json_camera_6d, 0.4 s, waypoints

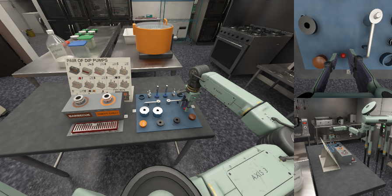R 249 57 663, 0 72 69, -9 -69 72, 31. Base. Camera 1336, 0 -72 -69
{"arm": {"position": [0.249, 0.057, 0.663], "rotation": [-0.996, 0.061, -0.068, -0.091, -0.687, 0.721], "gripper": 0.031}, "base": [0.000, 0.000, 0.000]}

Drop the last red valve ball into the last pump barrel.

{"arm": {"position": [0.249, 0.062, 0.668], "rotation": [-0.996, 0.061, -0.068, -0.091, -0.688, 0.720], "gripper": 0.009}, "base": [0.000, 0.000, 0.000]}
